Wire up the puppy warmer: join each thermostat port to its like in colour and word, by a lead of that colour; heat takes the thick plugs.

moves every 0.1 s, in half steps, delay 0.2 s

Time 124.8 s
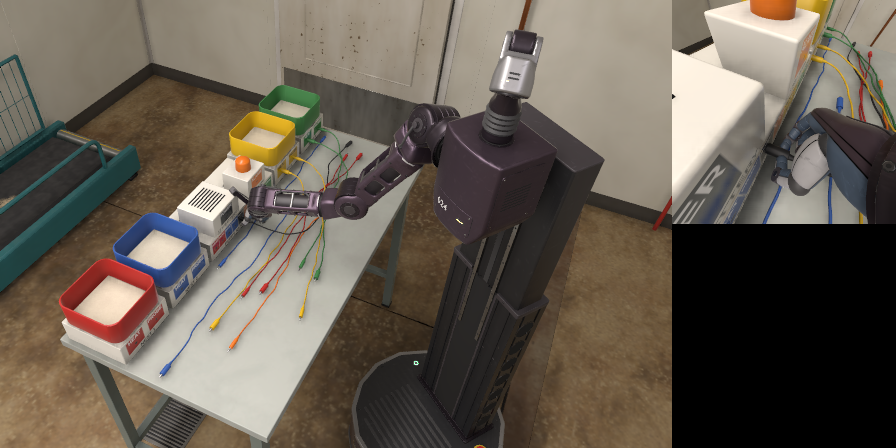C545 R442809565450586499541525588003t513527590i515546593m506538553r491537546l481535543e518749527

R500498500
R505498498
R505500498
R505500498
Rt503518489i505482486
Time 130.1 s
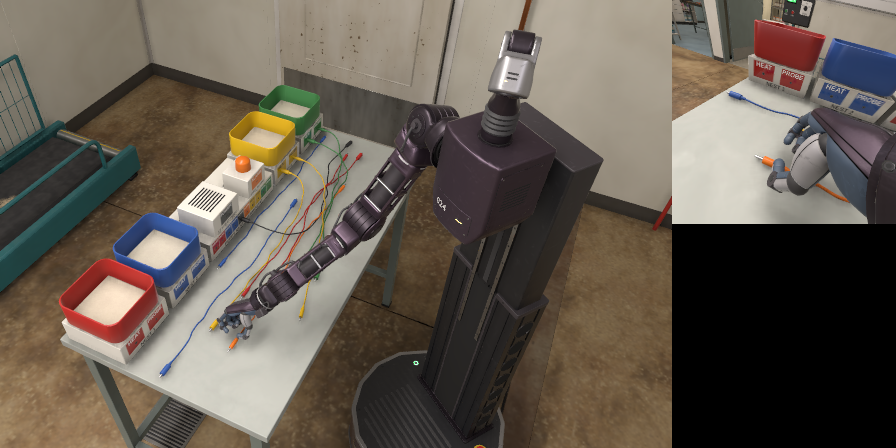C545 R444811462480588457410500543010t514524591i514555592m506536562r491534555l482533550e525754512

R503534497i500495500
R503522499t500501500i500495500
R502510501t500497500i501495500
Ri501495500
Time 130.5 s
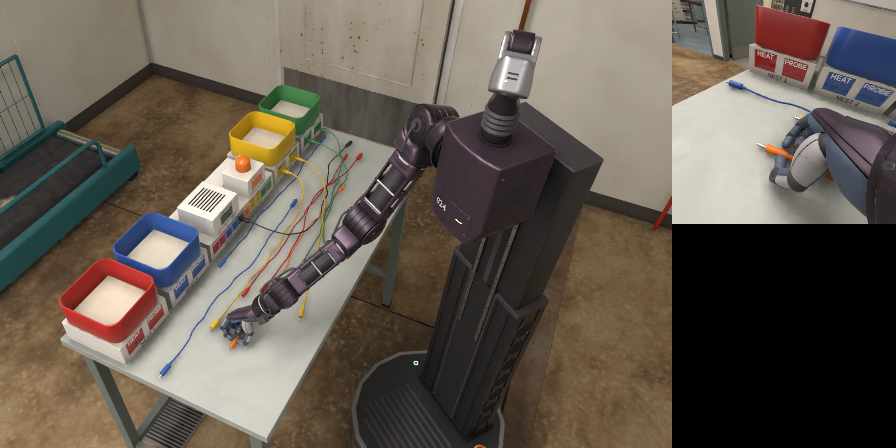C545 R444817461480588457410500543004t514527591i515550592m506536562r491534555l482533550e525754509

R503502499i501495500
Rt500499500i500499499
Rt500505498i500497497r500500499l501500499
Rt500510496i501493495m500500498r500500497l501500498
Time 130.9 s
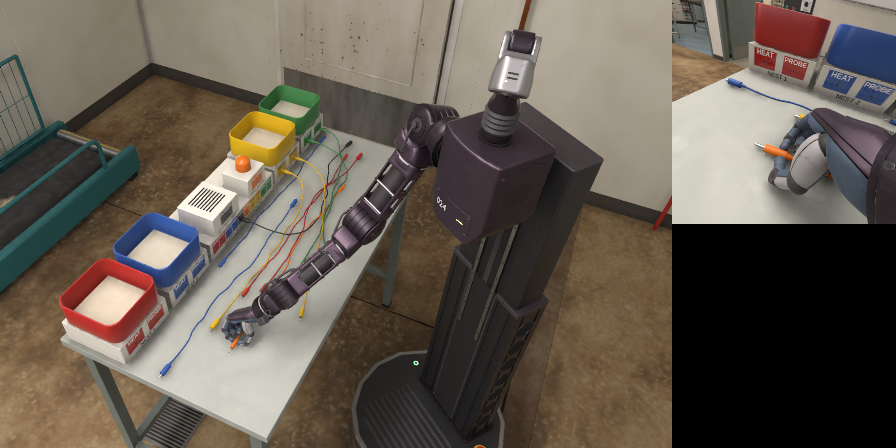C545 R444817462480588457410500543004t515525590i516545592m506536562r492534555l482533550e524754509

Rt501512495i502490494m500500497
Rt500506498i501494497l501500498
R500500500t500503499i500497498m500500497r500500498l501500498
Ri501497498r500500498
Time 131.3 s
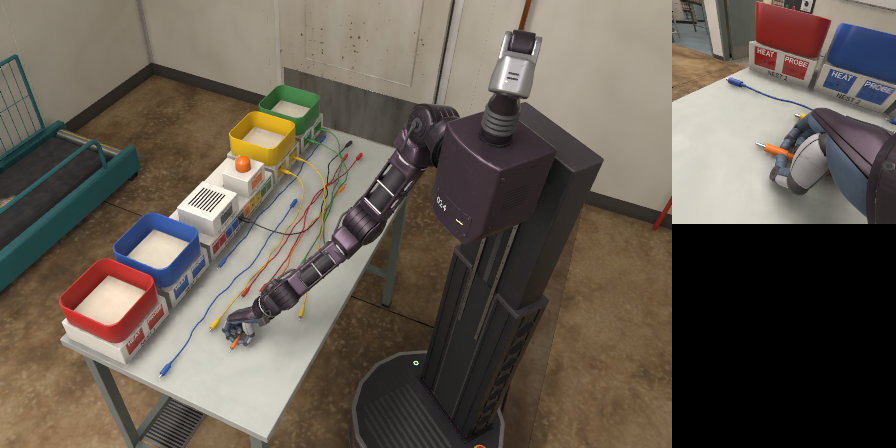C545 R444817461480588457410500543001t515527589i516545591m506536559r492534553l483533548e525754509

R502498501t500505498i501495497m500500497r500500498l500500498
R502490501t501508497i502492496r500500498l500500498
R503476508500502500500t500507497i501493496m500500497r500500498
R506458518500504500500t500505498i500494497r500500498l500501498
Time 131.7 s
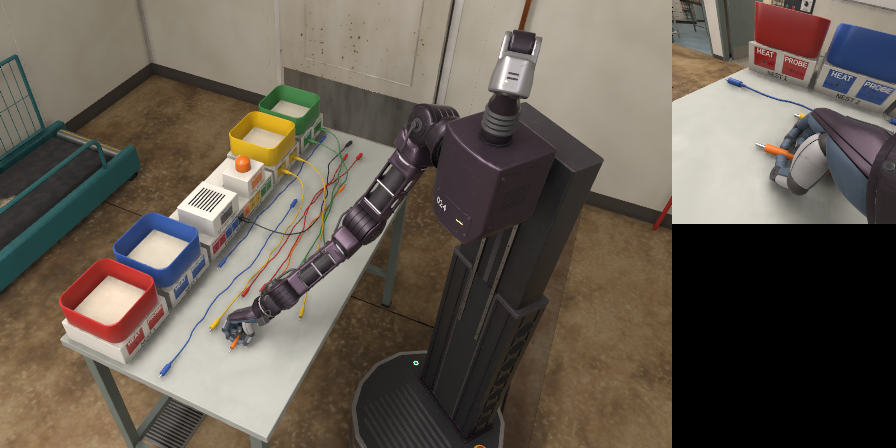C545 R444816462480588457410500543001t515527590i517545591m506537556r492533550l482533545e525754509

R511446537501512498500t501505498r500501498
R516438556499520497500m500501499
R515434580498532495500t501507497i501493496m500501499l500501499e527510555
R517436596498540495500t501509496i502492495r500501499e528508553
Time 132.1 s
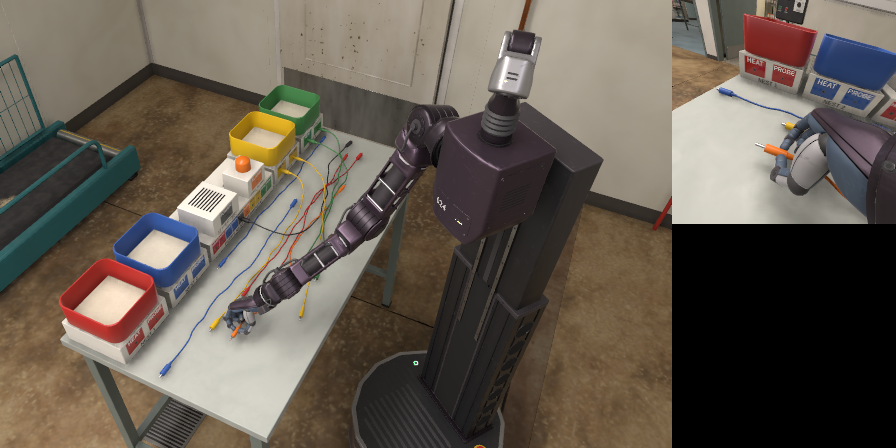C545 R446807469478588459413501550002t515527590i516545591m506537554r492534548l482534544e529756517

R517442611499548493500t501511495i502490494e528506548
R518454618496552494500t502512494i503489493
R519470621496554494500t502514493i503487491r499501500
R520482625494554493500t502514492
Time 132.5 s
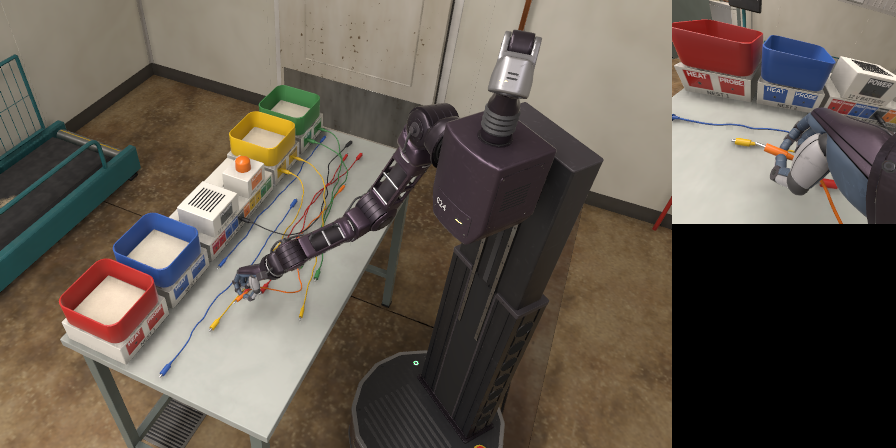C545 R449796490470589465432506573001t515527590i516544591m506538553r492535547l482535543e534757527

R519492627494556493500t502517491i504485490e539512490
R520498629494558493500r500501499e536512476
R522502630493558495500e528510475
R520502629495558496500e513506469
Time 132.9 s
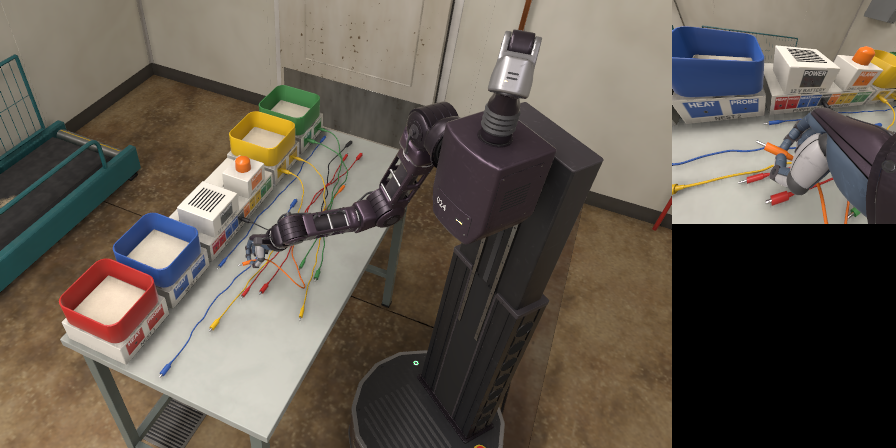C545 R452793518462589475468513594001t515528590i516544592m506538553r491536547l482535543e542759527

R520508629494558498500e502504464
R520516625493556497500e489500474
R521528623493554497500
R516536619492554499500
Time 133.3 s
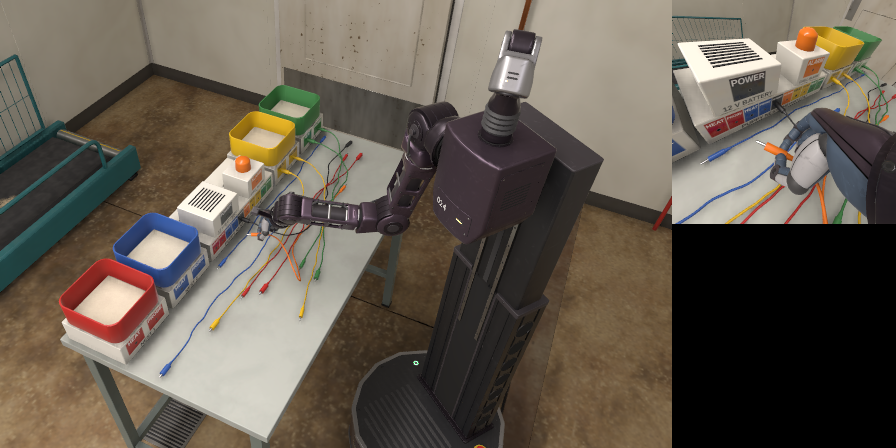C545 R456795544456589485505519598001t515528590i516544592m506537553r491536547l482535543e543760522

R510544608494548500500
R498546588496540500500
R489542563497530501500
R480536539497520501500
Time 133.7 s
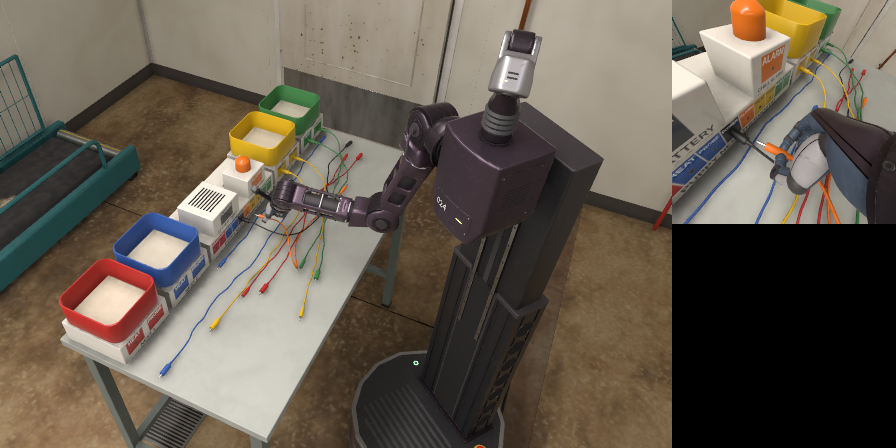C545 R457802563453588494532523592001t515528590i516544592m506537553r491536547l482535543e536758526

R477526523500510500500
R480518511500506500500
R490508504
R496502500t501512494i503488492m500500499
